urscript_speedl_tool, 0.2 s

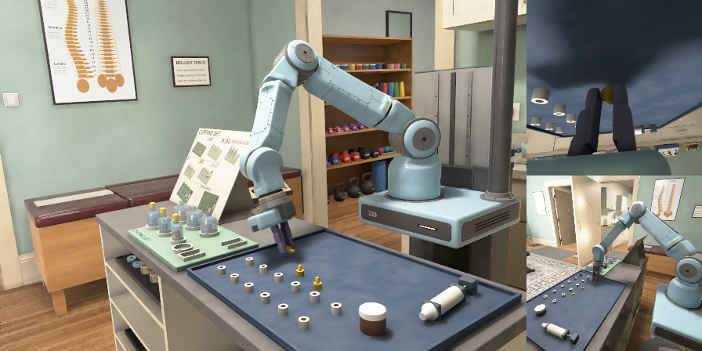R 37 334 913, 26 93 -26, 71 0 70, 13. Base. Camera 373, -1 18 98, 100 6 0

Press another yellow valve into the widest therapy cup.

speedl(in_tool([0.097, 0.009, -0.190, 0.01, 0.75, -0.09]), a=5)
rq_move(254)
set_base([0.000, 0.000, 0.00])
